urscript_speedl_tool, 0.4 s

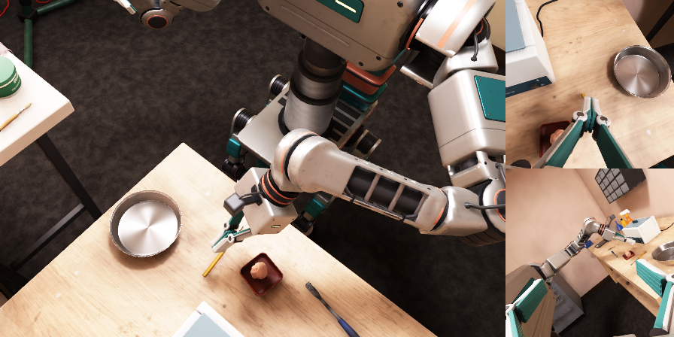R -161 561 736, 62 7 -78, -74 40 -55, 144. L -24 755 255, -50 83 -23, -34 5 94, 0. Camera 1744, 4 87 49, 100 -5 0

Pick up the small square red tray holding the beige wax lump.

speedl(in_tool([0.000, 0.000, 0.000, 0.00, 0.00, 0.00]), a=5) # right
rq_move(0) # right
speedl(in_tool([-0.069, -0.036, -0.035, 0.12, 0.00, -0.23]), a=5) # left
rq_move(189) # left
